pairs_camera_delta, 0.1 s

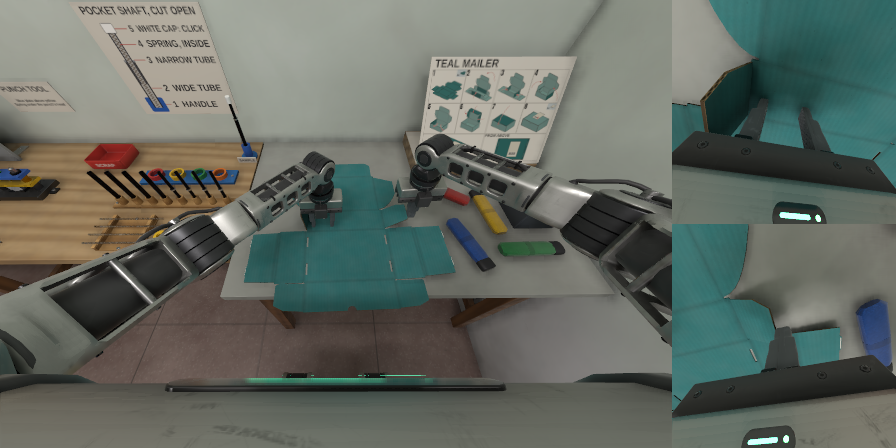R 216 -33 647, 4 57 82, 100 -6 -1, 0. L -40 -5 677, 0 58 82, 100 -4 3, 44. Base. Head 0 55. Camera 1325, 0 -58 -82

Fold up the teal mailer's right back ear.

R: position x=+18 y=+10 z=+15 rotation rx=-0.3 ry=-2.7 rz=+1.6 | L: position x=+0 y=+6 z=+9 rotation rx=+0.0 ry=+0.1 rz=-0.1 | base forward=+0 left=+0 turn_left=+0.0 | head pan=-0.1 tilt=-0.1
